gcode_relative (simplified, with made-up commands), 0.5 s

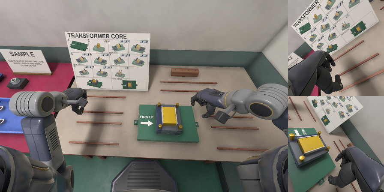R 353 -233 133, -1 0 -100, 88 48 -1, 32, tips 15 14 124, 15 80 126, 6 44 74, -10 40 66, -22 39 59. L 382 269 114, 0 1 -100, -100 0 0, 16, tips 17 -25 106, 17 -69 107, 6 -43 74, -10 -40 66, -21 -39 60. Base. Head 0 55. Camera 104 -1 590, 57 0 -82, 0 -100 0

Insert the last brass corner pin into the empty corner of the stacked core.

T1 G91 G1 X22.1 Y-28.4 Z-10.4 A-0.1 B-0.4 C-20.7 S32.1
T2 G91 G1 X0.0 Y0.0 Z0.0 A0.0 B0.0 C0.0 S16.4
